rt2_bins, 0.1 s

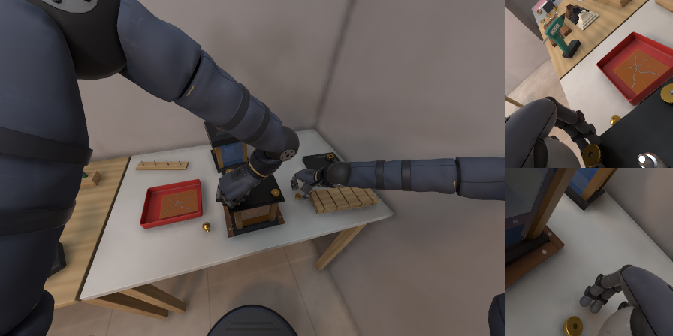R 548 -189 40, 0 0 -100, 89 45 0, 37, tips 15 21 124, 24 73 126, 6 73 125, -10 40 66, -22 39 60. L 415 48 181, 0 0 -100, 17 -99 0, 19, tips 15 -28 124, 24 -62 125, 6 -63 125, -10 -41 60, -22 -40 54. Base. Head 0 45. Camera 132 0 589, 71 0 -71, 0 -100 0

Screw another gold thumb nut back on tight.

0 128 128 128 128 128 128 157 128 128 128 128 128 128 128 128 128 128 128 128 128 128 128 128 128 128 128 128 86 244 128 125 128 128 130 128 128 129 128 128 128 128 128 127 126 128 128 128 128 128
